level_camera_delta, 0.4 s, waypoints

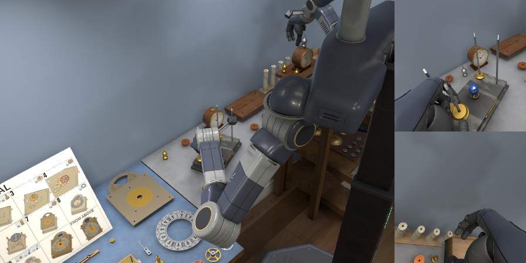R 360 826 1580, 0 100 0, -30 0 95, 37, tips 15 21 124, 23 72 125, 6 73 125, -10 41 66, -22 39 59. L -3 968 1063, 31 93 21, 52 2 -85, 16, tips 18 -25 107, 18 -67 108, 6 -45 63, -10 -43 56, -22 -42 51. Base. Camera 1889, -4 63 77, 100 7 0

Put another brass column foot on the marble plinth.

R500500500500500500501t500500500i500499500m500499500r500500500l500500500 L500551500500500500485t500494497i501508497m500500500r500500500l500500500 B500500500
